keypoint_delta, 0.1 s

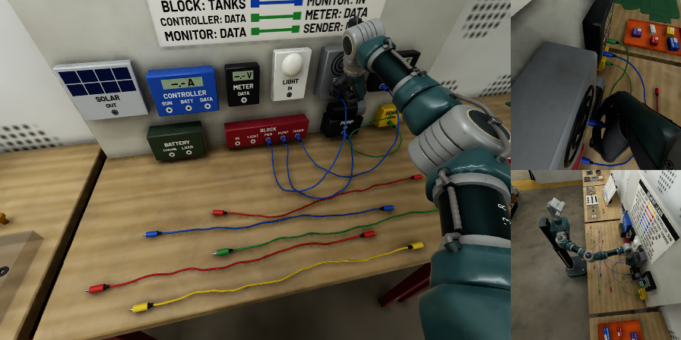R 261 342 677, -42 82 39, 90 41 12, 1, tips 14 35 106, 19 57 107, 6 45 63, -10 43 55, -22 42 51. Base. Head -12 45. Camera 522, 0 71 71, 100 0 0

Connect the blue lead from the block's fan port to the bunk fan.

R499501501504502500496498499m500500500r500500500l500500500 B500500500
